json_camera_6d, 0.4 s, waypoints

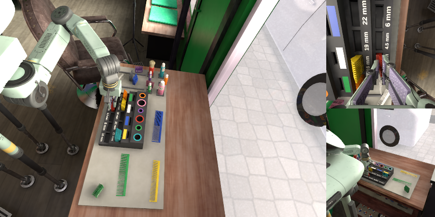R -243 -22 870, -16 56 81, -99 -11 -12, 6. Base. Camera 798, 16 -56 -81
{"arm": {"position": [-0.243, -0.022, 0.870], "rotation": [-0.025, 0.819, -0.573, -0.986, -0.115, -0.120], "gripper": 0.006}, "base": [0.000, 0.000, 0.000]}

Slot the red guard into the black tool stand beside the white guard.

{"arm": {"position": [-0.243, -0.023, 0.870], "rotation": [-0.025, 0.819, -0.573, -0.986, -0.114, -0.120], "gripper": 0.013}, "base": [0.000, 0.000, 0.000]}
